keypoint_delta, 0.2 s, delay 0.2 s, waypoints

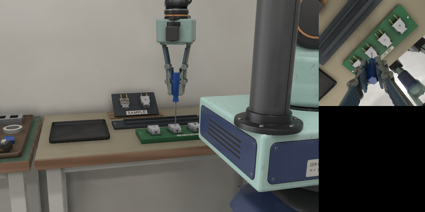R 48 189 950, 2 100 0, 96 -2 -28, 16. Base. Camera 1179, 0 25 97, 100 -1 0

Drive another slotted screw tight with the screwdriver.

R496500497519500479481500525 B500500500
